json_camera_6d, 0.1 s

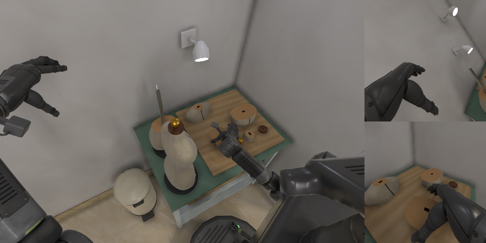R 201 63 983, -30 18 94, 74 -58 34, 96, tips 15 -21 118, 21 115 119, 4 115 120, -13 116 116, -28 113 96. L -316 -79 480, 12 4 99, -11 99 -3, 96, tips 15 12 123, 21 -106 124, 4 -106 125, -13 -107 122, -28 -104 102. Base. Camera 1640, -3 -60 -80
{"right": {"position": [0.201, 0.063, 0.983], "rotation": [-0.604, -0.796, -0.041, 0.740, -0.579, 0.341], "gripper": 0.096, "thumb": [0.015, -0.021, 0.118], "index": [0.021, 0.115, 0.119], "middle": [0.004, 0.115, 0.120], "ring": [-0.013, 0.116, 0.116], "little": [-0.028, 0.113, 0.096]}, "left": {"position": [-0.316, -0.079, 0.480], "rotation": [0.987, 0.107, -0.122, -0.111, 0.993, -0.026], "gripper": 0.096, "thumb": [0.015, 0.012, 0.123], "index": [0.021, -0.106, 0.124], "middle": [0.004, -0.106, 0.125], "ring": [-0.013, -0.107, 0.122], "little": [-0.028, -0.104, 0.102]}, "base": [0.000, 0.000, 0.000]}

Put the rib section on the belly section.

{"right": {"position": [0.204, 0.077, 1.003], "rotation": [-0.610, -0.792, -0.042, 0.734, -0.584, 0.346], "gripper": 0.096, "thumb": [0.015, -0.022, 0.118], "index": [0.021, 0.116, 0.119], "middle": [0.003, 0.115, 0.120], "ring": [-0.013, 0.116, 0.116], "little": [-0.028, 0.114, 0.096]}, "left": {"position": [-0.315, -0.080, 0.480], "rotation": [0.987, 0.108, -0.121, -0.111, 0.993, -0.026], "gripper": 0.096, "thumb": [0.015, 0.012, 0.123], "index": [0.021, -0.106, 0.124], "middle": [0.004, -0.106, 0.125], "ring": [-0.013, -0.107, 0.122], "little": [-0.028, -0.104, 0.102]}, "base": [0.000, 0.000, 0.000]}
